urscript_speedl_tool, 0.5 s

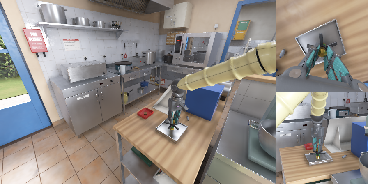R 229 460 568, 0 100 0, -99 0 -11, 24. Base. Camera 551, 0 42 91, 100 0 0

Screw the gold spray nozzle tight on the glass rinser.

speedl(in_tool([0.000, -0.001, 0.000, 0.01, 0.00, 2.07]), a=5)
rq_move(223)
set_base([0.000, 0.000, 0.000])
